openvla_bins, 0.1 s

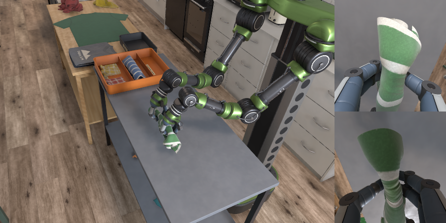R -45 36 1435, -2 81 59, 91 -24 35, 5, tips 0 -11 143, 12 13 145, -12 8 144. L 11 109 1355, -9 70 71, -89 27 -37, 4, tips 0 11 143, 12 -7 144, -12 -14 145. Base. Camera 1083, 5 -75 -65

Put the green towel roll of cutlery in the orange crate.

131 123 125 128 129 128 0 128 128 128 128 128 128 128 128 128 131 123 125 128 128 128 0 128 128 128 128 128 128 128 128 128 128 128 128
